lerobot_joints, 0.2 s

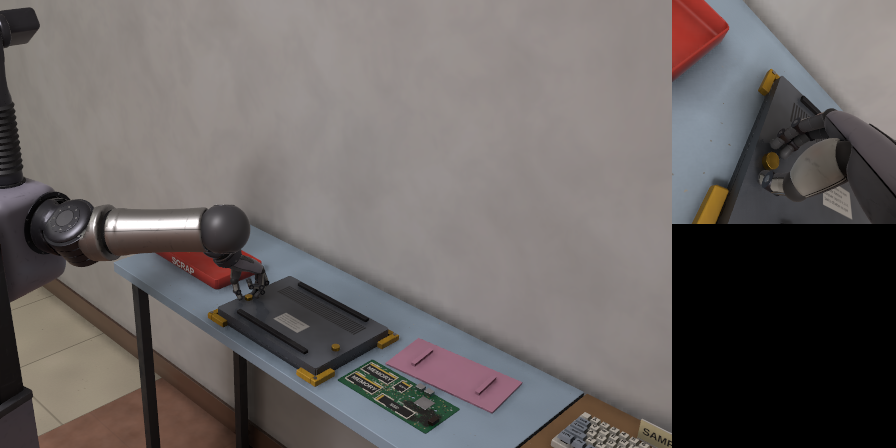R joints 125 71 31 128 43 66 -79, 437 -268 44, -1 0 -100, 86 -51 -1, 24, tips 12 21 104, 20 58 106, 5 58 105, -8 34 55. Torso joints 743. Base. Camera -874 -1254 991, 78 45 -43, 51 -86 3
{"j1.pos": 125.0, "j2.pos": 71.4, "j3.pos": 31.3, "j4.pos": 128.0, "j5.pos": 42.5, "j6.pos": 65.5, "j7.pos": -78.9, "grip.pos": 30, "thumb_x.pos": 12.2, "thumb_y.pos": 20.6, "thumb_z.pos": 104.3, "index_x.pos": 20.5, "index_y.pos": 57.6, "index_z.pos": 105.6, "middle_x.pos": 4.9, "middle_y.pos": 57.8, "middle_z.pos": 105.3, "ring_x.pos": -8.2, "ring_y.pos": 33.7, "ring_z.pos": 55.1, "t1.pos": 742.7, "forward.pos": 0.0, "left.pos": 0.0, "turn_left.pos": 0.0}

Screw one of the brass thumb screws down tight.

{"j1.pos": 132.8, "j2.pos": 86.0, "j3.pos": 26.1, "j4.pos": 125.6, "j5.pos": 48.3, "j6.pos": 45.5, "j7.pos": -125.1, "grip.pos": 31, "thumb_x.pos": 12.4, "thumb_y.pos": 21.0, "thumb_z.pos": 104.3, "index_x.pos": 20.5, "index_y.pos": 57.6, "index_z.pos": 105.6, "middle_x.pos": 4.9, "middle_y.pos": 57.7, "middle_z.pos": 105.3, "ring_x.pos": -8.2, "ring_y.pos": 33.7, "ring_z.pos": 55.2, "t1.pos": 742.7, "forward.pos": -0.1, "left.pos": -0.1, "turn_left.pos": 0.0}
